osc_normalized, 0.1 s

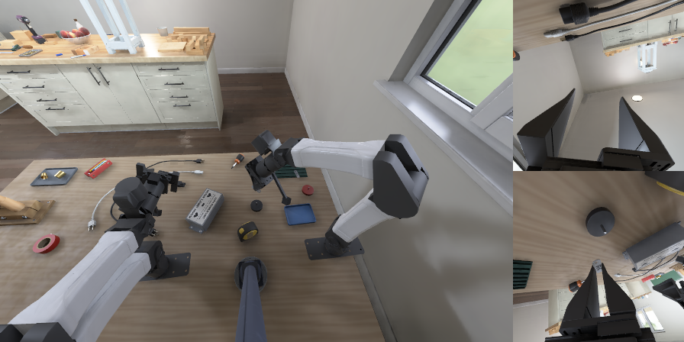R 284 -50 78, 24 49 -84, -69 70 21, 11. L 349 296 131, 99 -7 -12, 11 91 39, 75. Camera -84 -8 640, 63 -7 -78, -11 -99 0

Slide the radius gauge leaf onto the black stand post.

[-0.064, 0.028, -0.032, 0.015, 0.012, 0.025, 0.97, 0.000, 0.000, 0.000, 0.000, 0.000, 0.000, -1.00]
